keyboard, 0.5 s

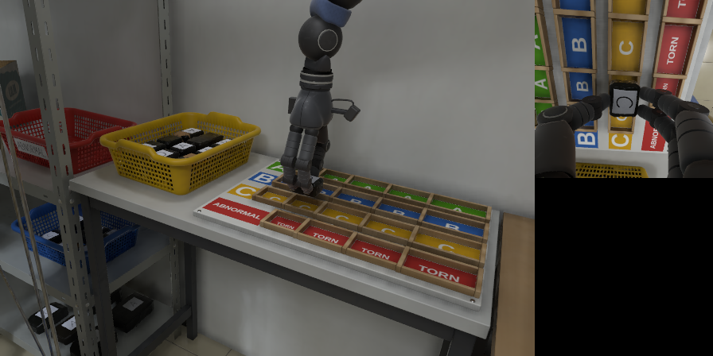R 96 321 770, 0 100 1, -48 1 -87, 40, tips 0 -31 176, 15 31 178, -15 31 178. Base. Camera 398, 2 39 92, 100 -5 0

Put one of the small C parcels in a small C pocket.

> a1 f23 w2 x15
